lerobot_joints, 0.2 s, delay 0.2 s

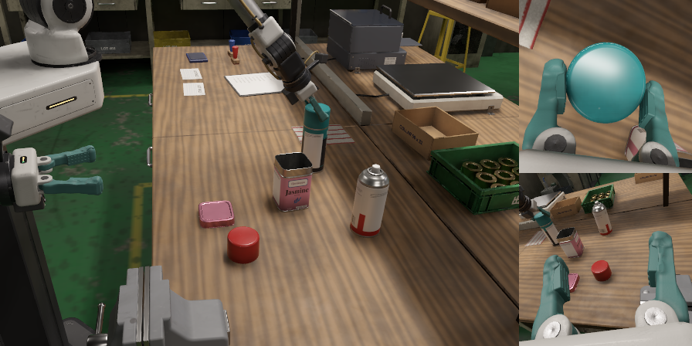R joints 93 106 59 144 1 1 55, 377 -34 300, 55 83 -7, 84 -55 -1, 72. L joints 78 62 32 91 75 -19 82, 389 621 168, 34 46 -82, 80 -60 -1, 65. Torso joints 817. Camera 859 -357 624, -46 72 -52, 83 56 3
{"right_j1.pos": 93.0, "right_j2.pos": 105.7, "right_j3.pos": 59.1, "right_j4.pos": 143.6, "right_j5.pos": 1.2, "right_j6.pos": 0.6, "right_j7.pos": 55.4, "right_grip.pos": 100, "left_j1.pos": 78.2, "left_j2.pos": 62.4, "left_j3.pos": 32.3, "left_j4.pos": 90.6, "left_j5.pos": 75.1, "left_j6.pos": -19.0, "left_j7.pos": 81.8, "left_grip.pos": 91, "t1.pos": 816.9}

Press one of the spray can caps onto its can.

{"right_j1.pos": 93.1, "right_j2.pos": 105.5, "right_j3.pos": 59.3, "right_j4.pos": 143.8, "right_j5.pos": 1.4, "right_j6.pos": 0.6, "right_j7.pos": 55.5, "right_grip.pos": 100, "left_j1.pos": 78.4, "left_j2.pos": 60.1, "left_j3.pos": 32.6, "left_j4.pos": 92.2, "left_j5.pos": 79.9, "left_j6.pos": -19.2, "left_j7.pos": 78.4, "left_grip.pos": 78, "t1.pos": 816.2}
